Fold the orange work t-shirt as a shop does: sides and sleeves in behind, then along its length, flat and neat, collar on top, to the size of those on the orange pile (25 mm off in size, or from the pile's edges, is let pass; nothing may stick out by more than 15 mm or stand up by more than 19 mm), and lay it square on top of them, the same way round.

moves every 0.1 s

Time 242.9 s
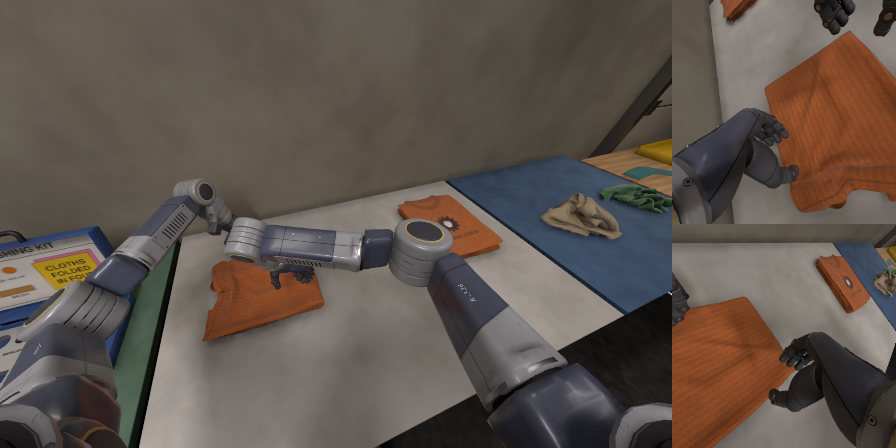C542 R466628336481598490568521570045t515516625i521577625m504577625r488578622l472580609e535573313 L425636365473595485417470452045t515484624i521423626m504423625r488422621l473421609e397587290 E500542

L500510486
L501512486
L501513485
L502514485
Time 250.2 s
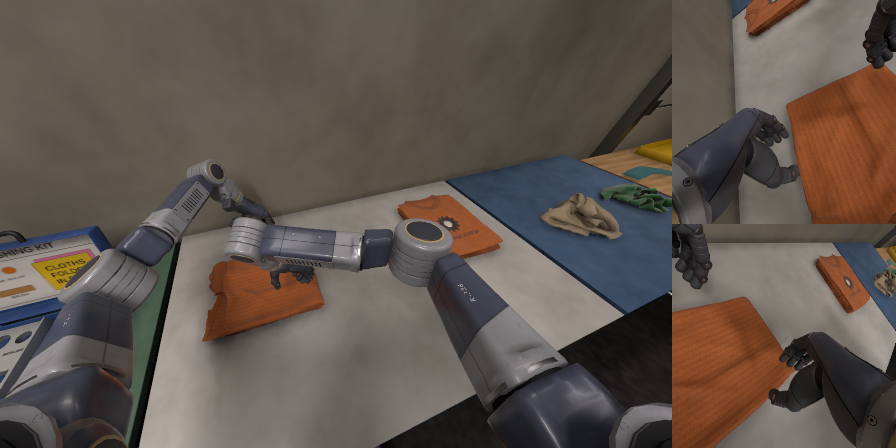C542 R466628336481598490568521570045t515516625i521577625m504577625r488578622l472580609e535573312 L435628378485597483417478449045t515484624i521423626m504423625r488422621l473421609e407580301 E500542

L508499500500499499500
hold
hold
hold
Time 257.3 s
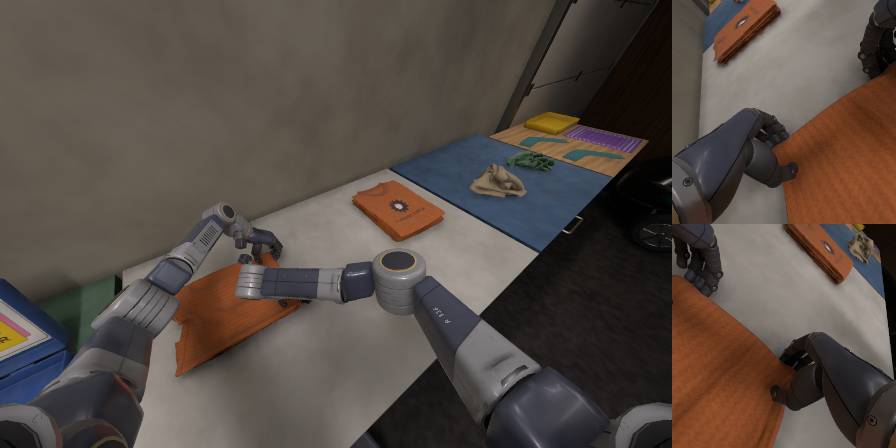C542 R465657338486599497570512570033t515525623i521572625m504575625r488572622l472574609e528586307 L437657377493599488416488447035t515477623i521428625m504426624r488429621l472427609e411596297 E500542

R499502497t502522494i500489498m500492499r500497500l500497500 L499501497t502477494i500511498m500507499r500502500l500501500
R500502498i500490498m500493499r500495500l500495500 L499501497t502481495i500510498m500507499r500504500l500503500
R500502498t501509497i499492498m500494499r500494500l500494500 L499502497t501487496i500509498m500506499r500505500l500505500
R499502498t500502500i499495499m500497500r500495500 Lt500492499i500507499m500505500r500505500l500505500
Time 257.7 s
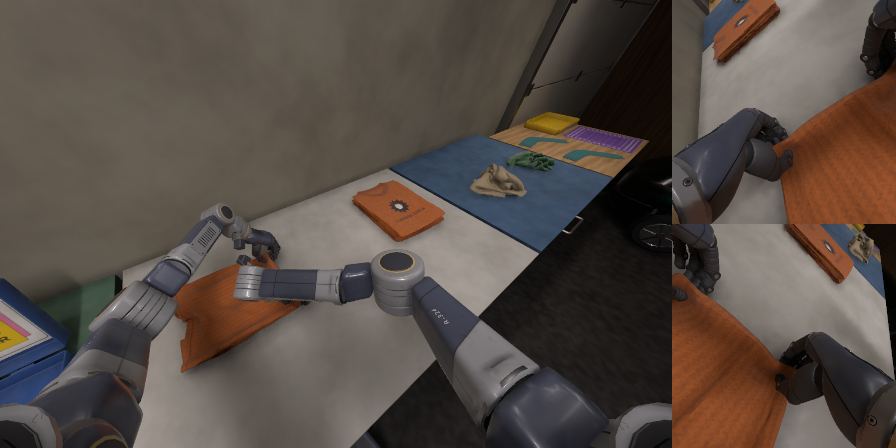C542 R464657338486599497570512570010t517540620i521564624m504567624r488567622l472569609e527586307 L437658377493599488416488447010t517461620i521437623m504433623r488432622l472430609e410596296 E500542

R499502497m500497500r500496500l501496500 L499501497t500492498i499507499m500504500r500504500l500504500
R498502497t500500501i500497500m500498500r500497500 L498502497t500494499m500504500r500504500l500504500
R498502497t500507498i500493499m500496499r500497500l500498500 L498502497t500493498i499508498m500504499r500505500l500504500
R498502496l500498500 L498502497t500496500i500506499m500503500
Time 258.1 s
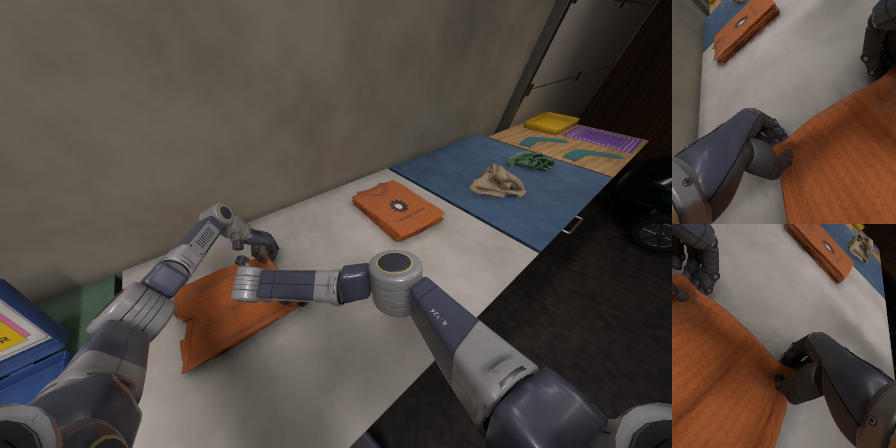C542 R463657337486599497570512570009t517539621i520563624m504565624r488563622l473565609e526586307 L436657376493599488416488447008t516460621i520438624m504436624r488437622l472436609e410596295 E500542

R498503496t501512496i500490498m500495499r500498500l500498500 L497502497t500491497i500508498m500504499l500502500
R498503497t501513495i500490497r500498500l500498500 L497502497i500509498m500504499r500502500l500502500
R499502497t501513495i500490497m501495499r500498500 Lt501487495i500512497m500506499r500503500l500502500
Rt501514495i500489497m501494499r500497500l500498500 Lt501486494m500506498
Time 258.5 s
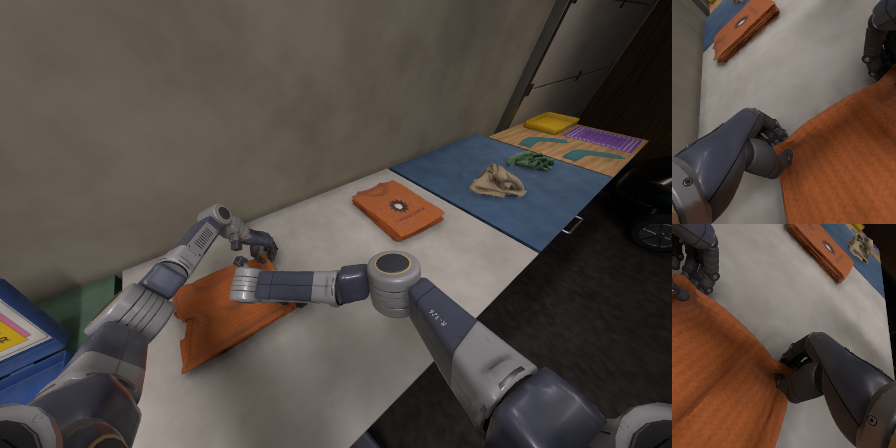C542 R462657337486599497570512570006t517541621i521562624m504563624r488561622l472562609e525586306 L435657376493599488416488447006t516459621i521438625m504437624r488439622l472439609e409596295 E500542

L499502498i499512496m500506498r500503499l500502500
Rm500494498r500497499l500498500 Lt501486495i499513496m500506498r500503499
Rt500515494i499488496m500493498r500497499l500498500 L499502498
Ri499487496 Lt501485494m501506498r500503500l500501500
Li499514495m501507498r500503500l500502500
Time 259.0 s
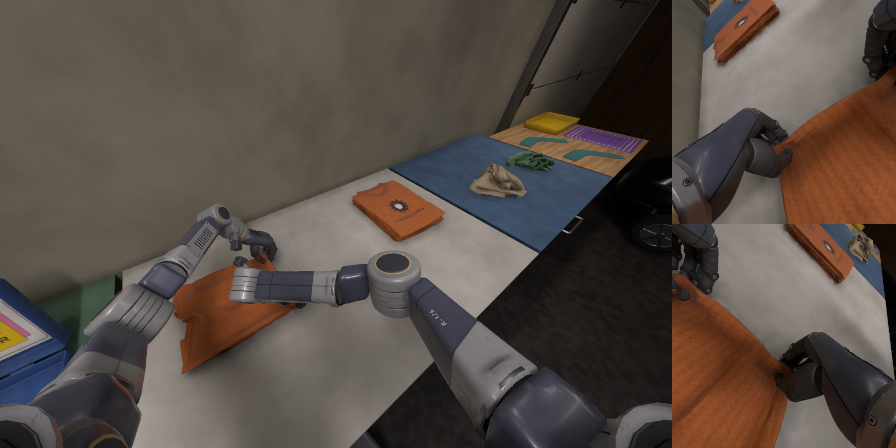C542 R462657337486599497570512570005t518542621i521561625m504561625r487559622l472559609e525586306 L435657376493599488416488447004t516458621i521439625m504439625r487441622l472441609e409596295 E500542

Rr500498500l500499500 Lt501485494
Rt500516494i499487496m500493498r500497500
Rt500516493l500499500 Lt501484493r500502499
Ri499486495l500499500 Li500515495m500507497
Rt500517493m501493497l500498500 Lr500502499
hold
Lr501502500l501501500
Ri500485495r500498499
R500503498
Lr500503499
Rm500492497
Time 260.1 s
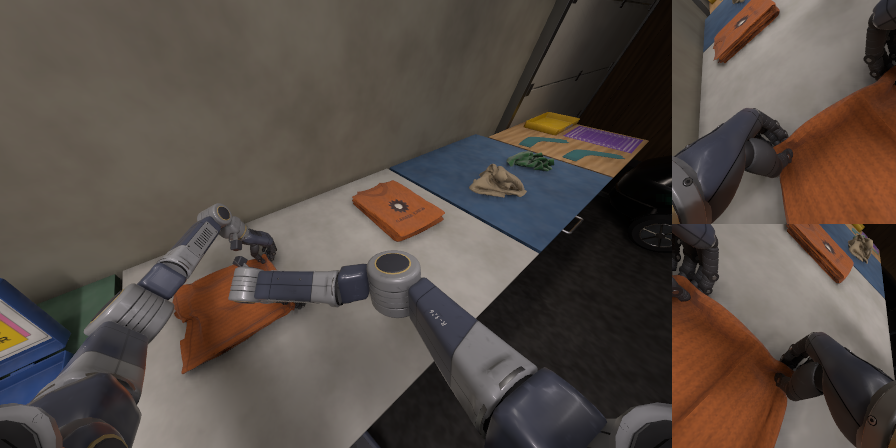C542 R462657337486599497570512570004t517542622i521561625m504560625r487556622l472557609e525586306 L435657376493599488416488447004t516458621i521439626m504439625r487443622l473443609e409596295 E500542

hold
Rr501498500
Rt501518492
hold
R500502498 L499501498
R500500498500500499500 L499499498500500500500
R500497497 L498496498501500499500m500507497
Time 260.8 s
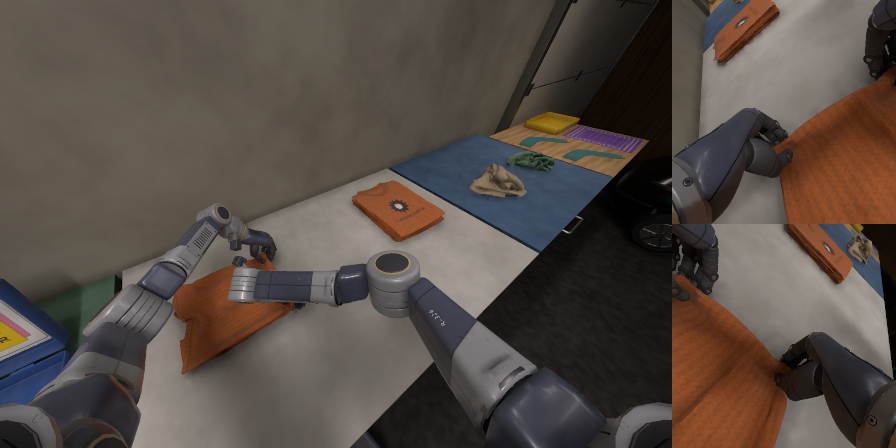C542 R462657337487599497570511570004t518542622i521561626m504560625r488556622l472557609e525586306 L435657375494599488416488447004t516458622i521439626m504440625r487444622l473443609e409596295 E500542

R500493497501500499500l500499500 L498493498t501483493
R499491497501500499500 L499490498501500498500
R500489498502500498500 L500488498501500498500
R500487498502500498500 L500487498501500498500i499515495l500501500
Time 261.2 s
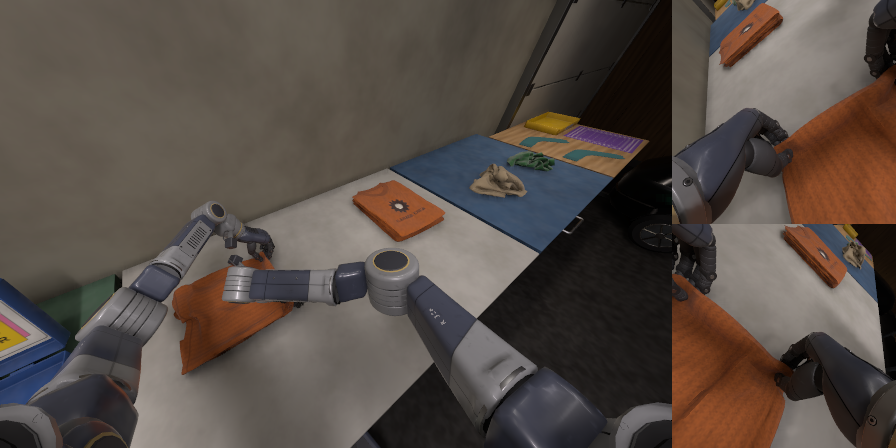C542 R462653336489599499571509570003t517542622i521561626m504560625r488555622l472556609e524585306 L434653375496599489416491447003t516458622i521439625m504440625r487444622l473443609e407597293 E500542

R499486497502500498500r500499500 L500485498502500498500
R499485497502500498500 L499485498502500498500m501507497
R499484497502500498500 L499484497502500497500t501482492r500503499
R500484498502500498500 L499483498502500497500
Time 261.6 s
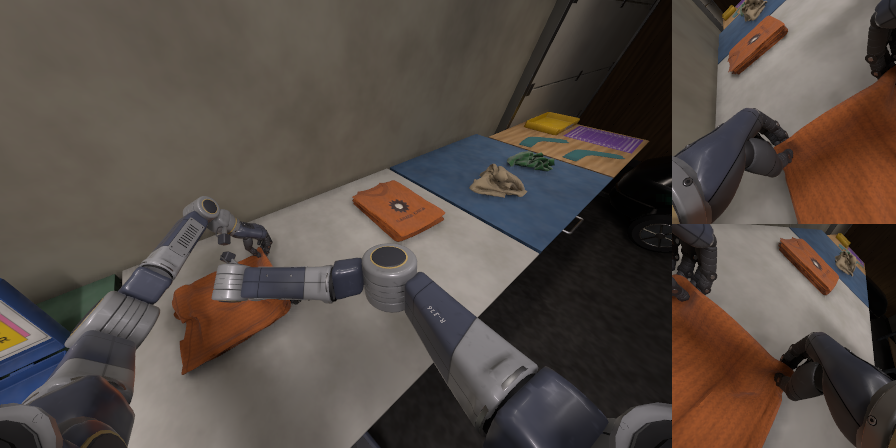C542 R461646335492600502571504571003t517542622i521561626m504560625r488555622l472556609e523582306 L434646375500600492415496447003t516458622i521440626m504440625r487444622l473444609e405596291 E500542

R500484498502500498500 L498483498501500497500
R499483497503500498500e494488501 L499483498501500497500
R499482497503500497500e493488500 L499482498502500497500i499515494
R499483497502500497500 L499482497502500497500
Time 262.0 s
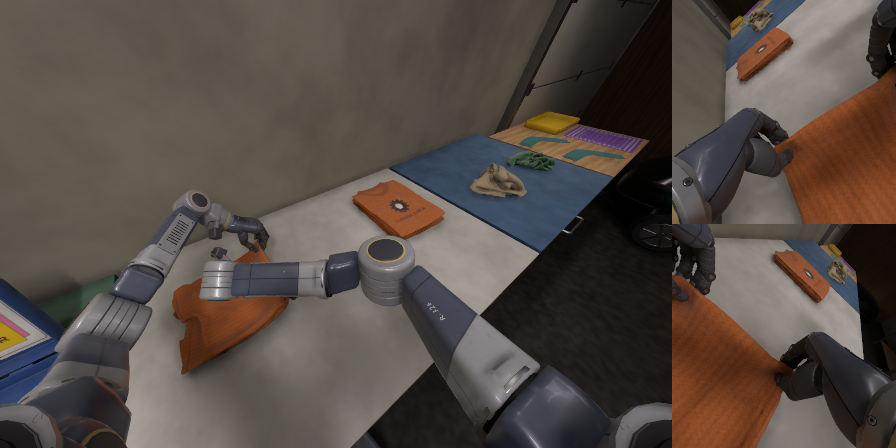C542 R461639335496600506571499571003t518542622i521561626m504560625r488555622l472556609e521577307 L433639374505600495415501447003t516459622i521440626m504441625r487445622l473444609e402595290 E500542

R499483497502500497500 L499482497502500497500
R500483497502500497500 L499483498502500497500
R500483498503500498500 L499483498502500497500e495494499
R500484498503500498500 L499484498
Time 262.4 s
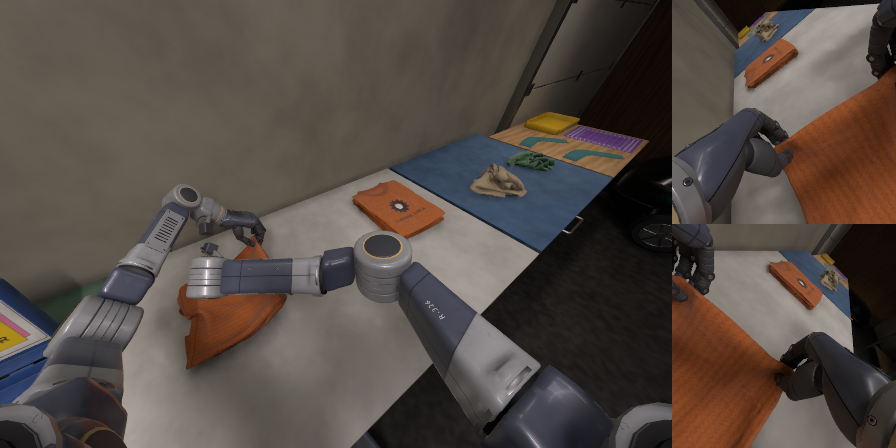C542 R460633334499600509571494571003t518542622i521561626m504560625r488555622l472556609e519574306 L433633374509600497415506447003t516459622i521440626m504441625r487445622l473444609e400594288 E500542

R499485497502500498500 L499485498501500498500
R499485497502500498500 L499485498502500497500
R500486498502500498500 L499486498502500498500
R500488498502500498500 L499487498501500498500
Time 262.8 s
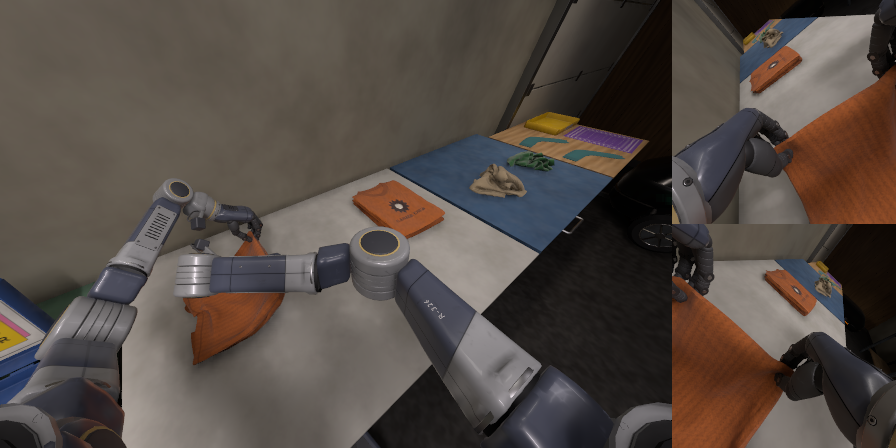C542 R460626334503599512570489570003t518542622i521561626m504560625r488555622l472556609e517572306 L432626374512599500416510447003t516458622i521440626m504441625r487445622l473444609e399593288 E500542

R500489497 L500489498501500498500
R501490497501500499500 L500490498501500498500
R501492498501500499500 L500491498
R500494499501500499500 L500493498501500499500
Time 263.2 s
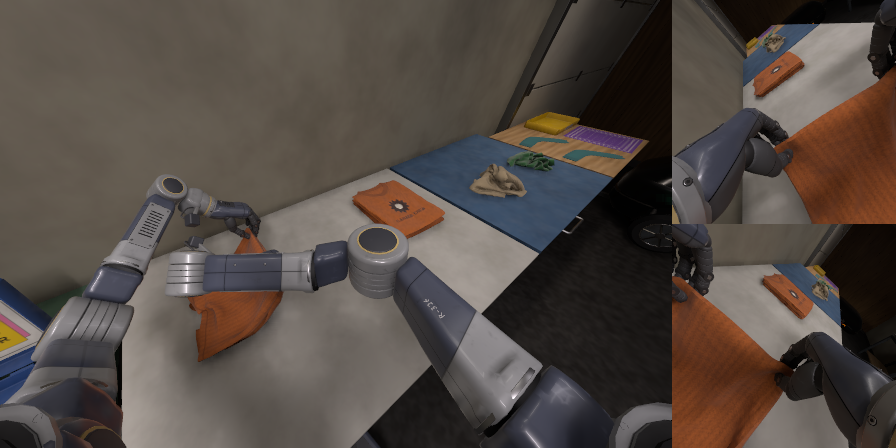C542 R459623333504599514570487570003t518542622i521561626m504560625r488555622l472556609e516570306 L431623373515599501416513447003t516458622i521440626m504441625r487445622l473444609e398593287 E500542

R501496499 L501496499
L501498499
hold
hold
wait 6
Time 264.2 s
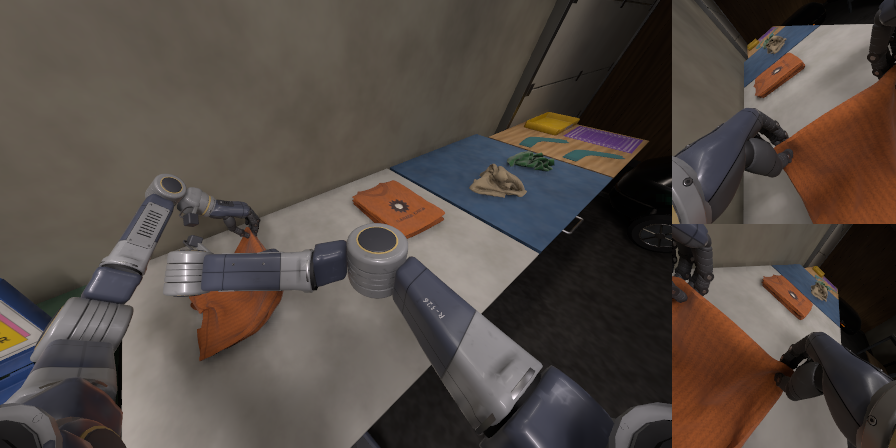C542 R459622333505599514570487570003t518542622i521561626m504560625r488555622l472556609e515569305 L431622373515599501416514448003t516458622i521440626m504441625r487445622l473444609e398593287 E500542

R501498499e499495500 L501498499
R501494499e498492499 L501494499e499493501
R501489499e499489499 L501489499e500487501
R501485498e499485499 L501483499e501483501
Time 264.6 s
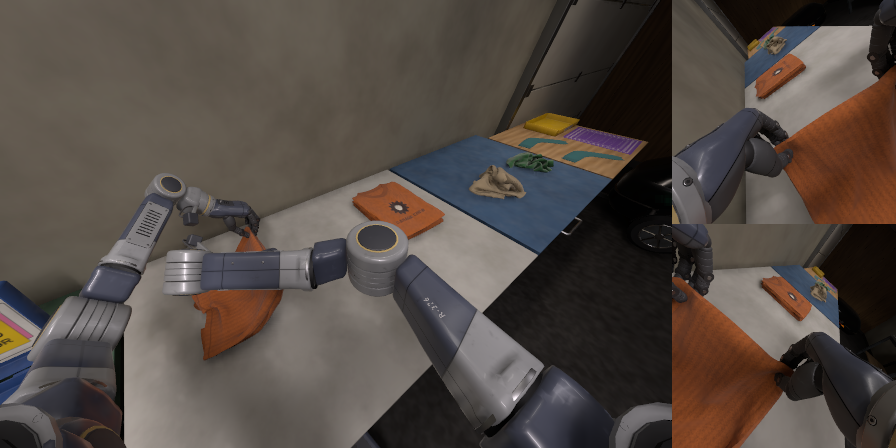C542 R459621333505599514570487570003t518542622i521561626m504560625r488555622l472556609e515568305 L431622373515599501416514448003t516458622i521440626m504441625r487445622l473444609e398592287 E500542

R502480498e499482499 L501480498e501481501
R502476498e499479500 L501475498e500478502
R501475499e499478500 L501474499e500477502
R501477499e499480499 L501477499e501479502
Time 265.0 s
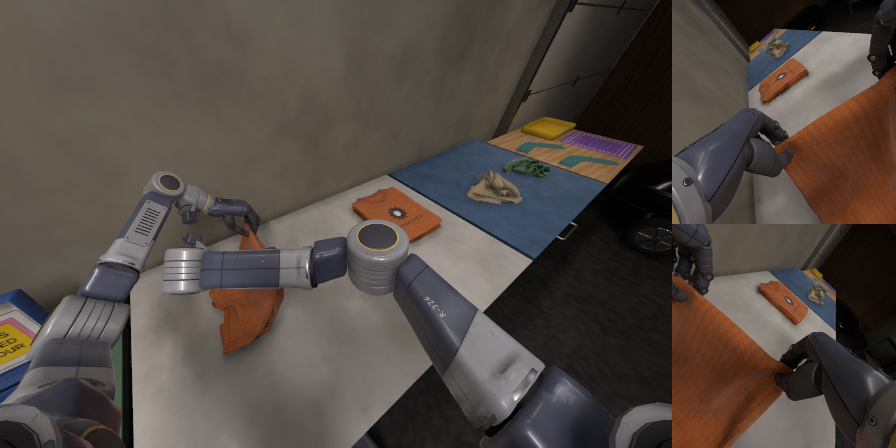C542 R459620333505599514570487570003t518542622i521561626m504560625r488555622l472556609e515569306 L431620373515599501416514448003t516458622i521440626m504441625r487445622l473444609e397593287 E500542

R501479499e499481499 L501480499e502480502
R501480499e499480499 L501480499e501479501
R501479499e499479499 L501478499e501479501
R502478498e499479500 L501477499e501479502
